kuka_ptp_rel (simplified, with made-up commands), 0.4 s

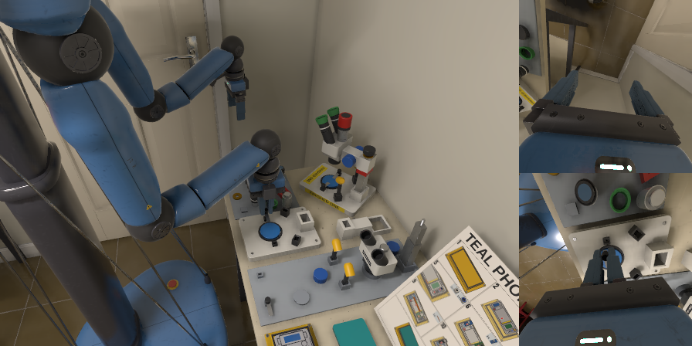R joints -21 -1 102 0 -102 118, 407 -88 80, 0 -1 -100, 99 -12 0, 12. L joints 18 9 106 0 -115 -18, 457 335 162, 0 0 -100, 0 100 0, 94. Torso joints 726. Base. Camera 160 -731 801, 26 72 -65, 94 -35 -1

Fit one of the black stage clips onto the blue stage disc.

R: PTP_REL {A1 -1.34, A2 1.30, A3 -4.21, A4 -0.01, A5 2.89, A6 1.34}
R: GRIP(0.0)
L: PTP_REL {A1 0.05, A2 0.03, A3 -0.08, A4 0.02, A5 0.03, A6 -0.04}
